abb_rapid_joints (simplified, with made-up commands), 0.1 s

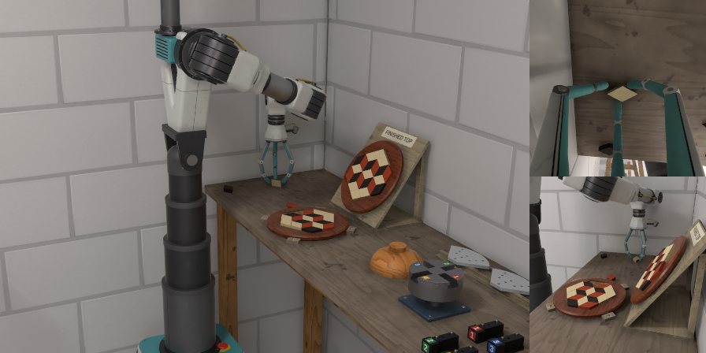R joints 65 -14 -90 57 -115 82 5, 424 267 816, 0 0 -100, -38 -92 0, 43, tips 0 -28 199, 25 14 199, -24 14 199. Torso joints 439. Base. Camera -618 -1912 1596, 40 87 -30, 91 -42 0
MoveAbsJ [64.6,-13.8,-89.6,57.2,-114.8,82.1,5.0], v10, fine, tool0;
g_MoveTo 43.0;
Set_thumb [0.0,-27.7,199.3];
Set_index [24.6,13.9,199.3];
Set_middle [-23.9,14.1,199.3];
Set_torso [439.2];
Set_base [0.0,0.0,0.0];

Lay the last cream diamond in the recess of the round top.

g_MoveTo 41.3;
Set_thumb [0.0,-25.3,199.3];
Set_index [22.5,12.8,199.2];
Set_middle [-22.1,13.1,199.3];
Set_base [-0.1,0.0,0.0];
